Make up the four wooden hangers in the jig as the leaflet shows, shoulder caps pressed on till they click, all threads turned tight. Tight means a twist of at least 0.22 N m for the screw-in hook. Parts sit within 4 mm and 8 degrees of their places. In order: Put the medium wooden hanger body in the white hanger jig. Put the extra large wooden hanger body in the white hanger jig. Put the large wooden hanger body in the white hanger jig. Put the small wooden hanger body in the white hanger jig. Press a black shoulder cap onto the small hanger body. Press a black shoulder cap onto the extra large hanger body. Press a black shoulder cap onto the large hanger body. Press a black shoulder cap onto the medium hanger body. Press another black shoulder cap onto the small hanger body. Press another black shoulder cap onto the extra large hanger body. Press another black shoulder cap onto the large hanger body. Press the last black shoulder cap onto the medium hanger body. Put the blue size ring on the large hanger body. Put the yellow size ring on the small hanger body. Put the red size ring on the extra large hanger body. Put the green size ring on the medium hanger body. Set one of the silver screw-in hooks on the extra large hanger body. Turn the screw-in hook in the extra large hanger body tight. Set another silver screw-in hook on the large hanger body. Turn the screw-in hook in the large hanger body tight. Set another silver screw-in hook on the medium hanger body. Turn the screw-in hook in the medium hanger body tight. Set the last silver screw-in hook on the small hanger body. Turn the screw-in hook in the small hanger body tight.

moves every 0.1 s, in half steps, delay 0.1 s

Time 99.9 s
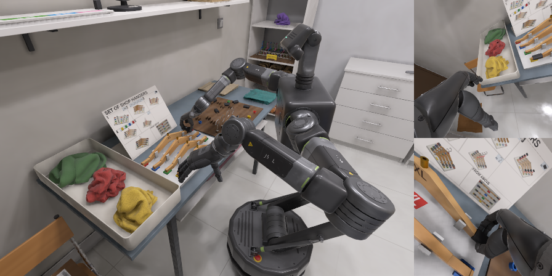C534 R463690550499600501410499543026t513522625i523563625m505561625r490543556l478542551e543603578 L489627380500600500598500483096t515512623i521394624m504394625r487393622l472396602e570594324

Rt501496499i500508500m500509500r500498504l500500502
Rt502497499m501509500r500499503l501498505
Rt502500500r500497504l501497506
R503488501t501502500i501502500r500499505l500499503
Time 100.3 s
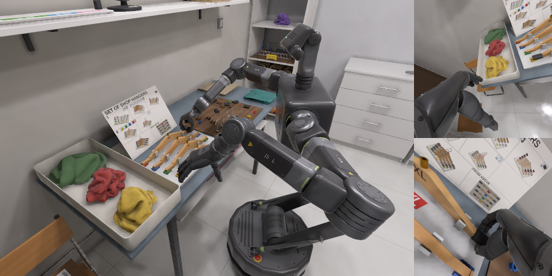C534 R463690550499600501410499543037t514518624i523571625m505570625r490542559l478541554e543603578 L489627380500600500598500483096t515512623i521394624m504394625r487393622l472396602e570594324

R503470501l500500502
R511458516500494500500t500502500r500501503l500500502
R531462544499486498500r500500502
R549472571499480498500r500500502e585498556
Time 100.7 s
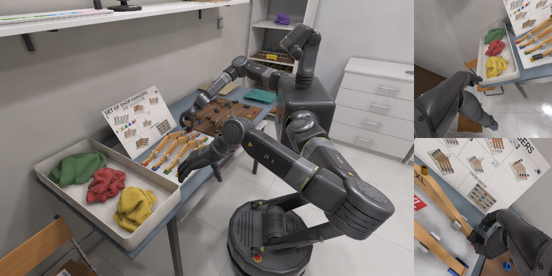C534 R464684552499600501408499540036t515521624i524572625m506572625r490541564l478540558e545600580 L489627380500600500598500483096t515512623i521394624m504394625r487393622l472396602e570594324

R559484586498476501500l500500501e597504557
R560494590498474501500
R560500590500474500500l501499501e598510539
R559502588500474500500
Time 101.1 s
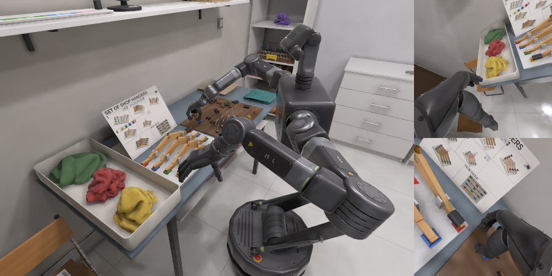C534 R476681569499600500403499524036t515521624i524572625m506572625r490540566l478540559e564600591 L489627380500600500598500483096t515512623i521394624m504394625r487393622l472396602e570595324

R561502589499474498500
R561502589499476498500e582514516
R560502590500476500500 L500500500
R560504590502474499500
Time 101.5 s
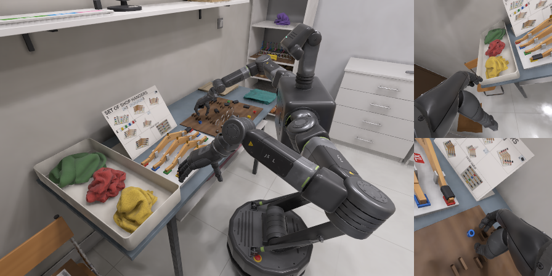C534 R489682588500600500400500506036t515521624i524572625m506572625r490540566l479539560e582602596 L489627380500600500598500483096t515512623i521394624m504394625r487393622l472396602e571594324

R559502588502472499500
R559502588500472500500
R561504589500474500500
R557504582500474500500
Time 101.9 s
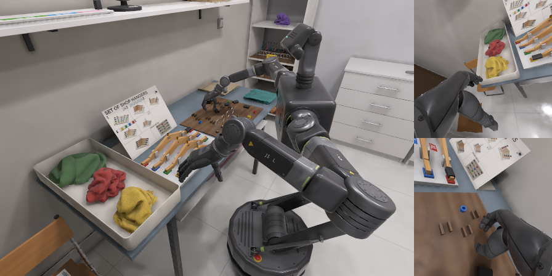C534 R501683607500600500401500487036t515521624i524572625m506572625r490540566l479539560e594605597 L489627380500600500598500483096t515512623i521394624m504394625r487393622l472396602e571594324

R550502572499476498500
R538500559500482500500
R528500544502486499500
R518500526502492499500
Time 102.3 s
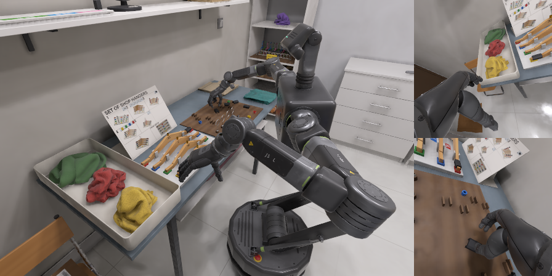C534 R511683621499600499404499473036t515521624i524572625m506572625r490540566l479539560e596606597 L489627380500600500598500483096t515512623i521394624m504394625r487393622l472396602e571594324

hold
hold
R499500498
hold
R497502499
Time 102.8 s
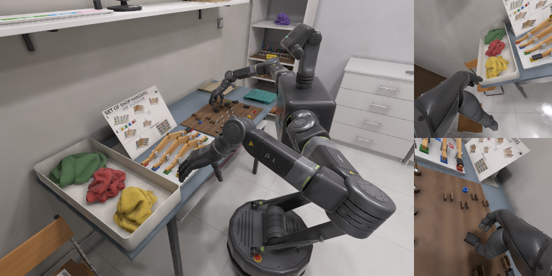C534 R513683623500600500404500470036t515521624i524572625m506572625r490540566l479539560e596606597 L489627380500600500598500483096t515512623i521394624m504394625r487393622l472396602e571594324

R498520501500498500500
R500538500
R500548500
R499546498t500502500i500498500m500498500
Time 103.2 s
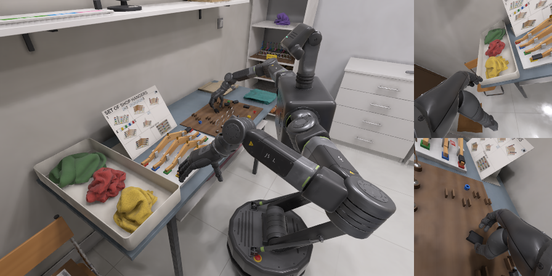C534 R513689623500600500405500470036t515521624i524572625m506572625r490540566l479539560e594607597 L489627380500600500598500483096t515512623i521394624m504394625r487393622l472396602e571594324

R500534500t500505500i500496500m500496500
R499518498i500496500
R500506500t500504500i500496500m500496500
Rt500504500i500496500m500496500
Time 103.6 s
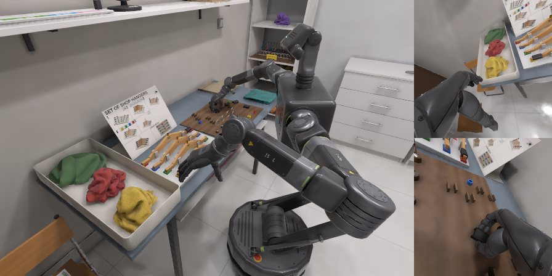C534 R513695623500600500405500470028t515526624i524568625m506568625r490540566l479539560e591610597 L489627380500600500598500483096t515512623i521394624m504394625r487393622l472396602e571594324

Ri500496500m500496500
Rt500499500i500495500m500499500
Rt500503500i499499500
Rt501511498i499497499m500497499r500500498l500500498
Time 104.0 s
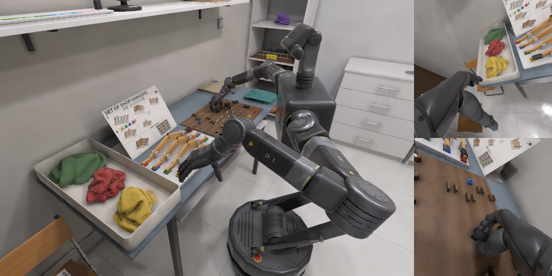C534 R513695624500600500405500470024t515526625i524565626m506566625r490540566l479539560e591610596 L489627380500600500598500483096t515512623i521394624m504394625r487393622l472396602e571594324

Rt502518495i499495498m500494498r500500497l500500497
Rt502517495i499493498m500493498l501500497
Rt501517495i499490497m500491497r500500497l501501497
R499488498t501516495r500500497
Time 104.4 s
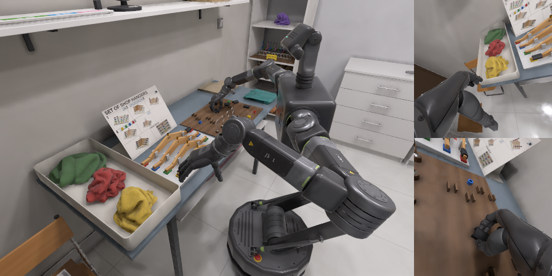C534 R513695624500600500405500470021t515530624i524566625m506566625r490540563l479539557e591610596 L489627380500600500598500483096t515512623i521394624m504394625r487393622l472396602e571594324

R499470498l500500498
R490456482500506500500r500500497l500500498
R480452453500514500500
R469458427499522498500r500501497l500501498
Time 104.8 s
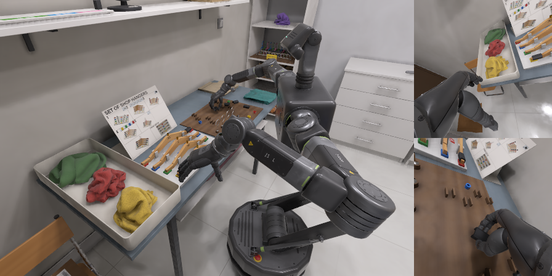C534 R511688619500600500403500474021t515529624i524565625m506565625r491540559l479540553e596607597 L489627380500600500598500483096t515512623i521394624m504394625r487393622l472396602e571594324

R464470413501526497500
R458478405500528500500
R456482401500528500500r499501499l500501499
R456484401498528501500
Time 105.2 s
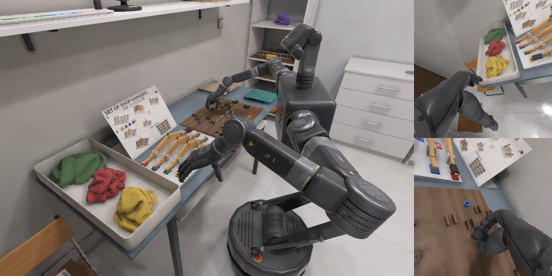C534 R504683603501600500400501490021t515529624i524565625m506565625r491541557l479541552e599606597 L489627380500600500598500483096t515512623i521394624m504394625r487393622l472396602e571594324

R456486401498528501500e468490503
R459488402500530500500i499491498r500501499
R457486403500530500500
R457488403500530500500
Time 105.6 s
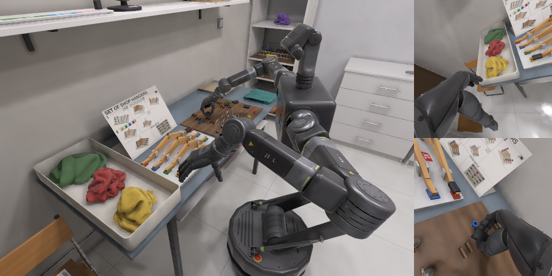C534 R496680582501600500401501511021t515529624i524565625m506565625r490542556l478541551e592604597 L489627380500600500598500483096t515512623i521394624m504394625r487393622l472396602e571594324

R457488403500528500500
R457488403500528500500e411494484
R459490402500528500500
R457492403500528500500
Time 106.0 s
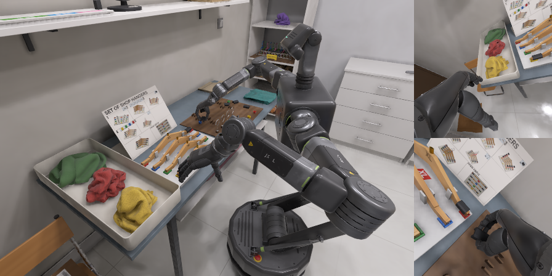C534 R487678562501600500405500530021t515529624i524565626m506565625r490542556l478541551e577604595 L489627380500600500598500483096t515512623i521394624m504394625r487393622l472396602e571594324

R459496402500528500500
R462504410500528500500e397506450
R468514422500524500500e411510449
R479524444500518500500e434514458
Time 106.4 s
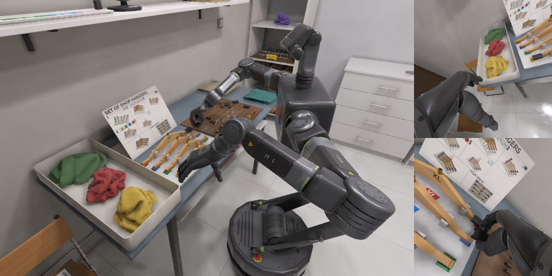C534 R479678542500600500413500549021t515529624i524565626m506565625r490542556l478541551e555605586 L489627380500600500598500483096t515512623i521394624m504394625r487393622l472396602e571594324

R489530474500512500500e462518473
R497526492e483514485
R500514500498502501500
hold
